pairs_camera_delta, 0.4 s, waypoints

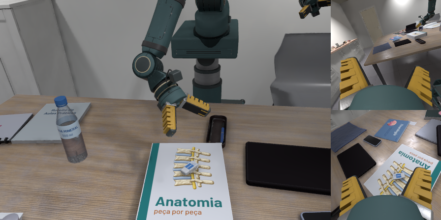R 66 35 672, 58 78 -25, -75 38 -55, 87. L 713 -474 1240, -20 56 -80, -84 32 44, 87. Camera 535, -7 -87 -50

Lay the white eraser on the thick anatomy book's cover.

done
